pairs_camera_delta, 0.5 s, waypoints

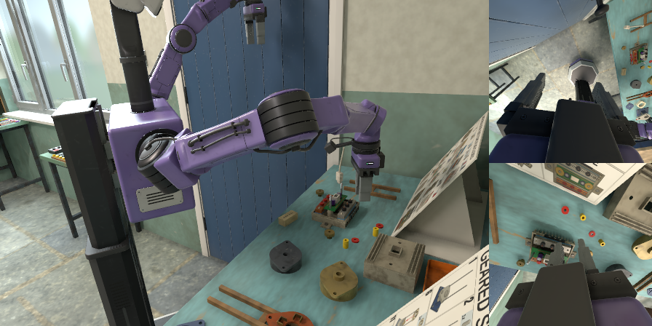R 320 82 887, 8 92 37, -8 38 -92, 30. L 42 -460 1234, 8 92 37, 34 33 -88, 94. Base. Camera 543, -8 -92 -37

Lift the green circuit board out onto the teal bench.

R: position x=-46 y=-22 z=+69 rotation rx=-4.5 ry=-51.5 rz=-20.5 | L: position x=+0 y=+0 z=+0 | base forward=+0 left=+0 turn_left=+0.0
